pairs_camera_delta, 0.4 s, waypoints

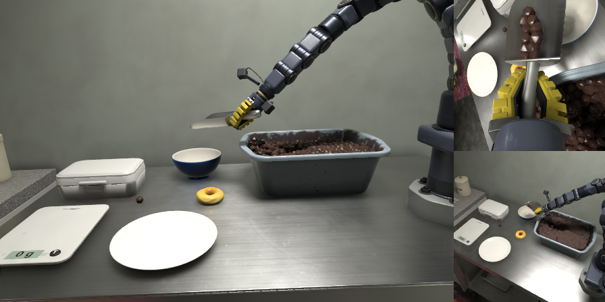R 30 -75 795, -68 71 18, 48 24 84, 0. Camera 330, -4 -96 -28

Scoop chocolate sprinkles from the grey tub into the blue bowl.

position x=-17 y=+24 z=-4 rotation rx=-1.6 ry=+14.3 rz=-1.2
